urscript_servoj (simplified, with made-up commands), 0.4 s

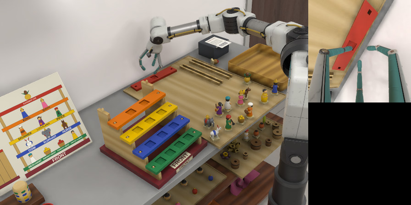R joints 84 49 -95 64 74 -66 52, 748 -539 71, 29 -19 -94, 79 -51 35, 56, tips 0 -34 199, 30 17 199, -30 17 199. Torso joints 455. Base. Camera 101 1021 1028, 31 -76 -57, -94 -32 -9
servoj([1.4664, 0.8621, -1.6618, 1.1122, 1.2925, -1.1522, 0.9100])
rq_move(174)
set_thumb([0.000, -0.034, 0.199])
set_index([0.030, 0.017, 0.199])
set_middle([-0.030, 0.017, 0.199])
set_torso([0.455])
set_base([0.000, 0.000, 0.0000])

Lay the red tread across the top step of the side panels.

servoj([1.4507, 0.8622, -1.6627, 1.1062, 1.2788, -1.1273, 0.9149])
rq_move(173)
